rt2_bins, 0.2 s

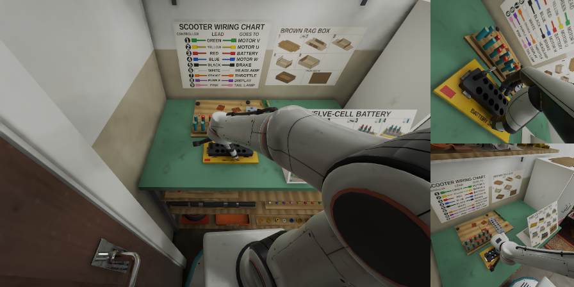R 516 36 40, -1 -33 -94, 100 -5 0, 73, tips 22 19 177, 34 113 178, 9 114 178, -14 58 89, -31 56 80. Base. Camera 19 153 635, 66 -4 -75, -5 -100 0

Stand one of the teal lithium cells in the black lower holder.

0 128 128 134 128 128 128 117 128 128 128 128 128 128 128 128 128 128 128 129 129 128 129 128 128 128
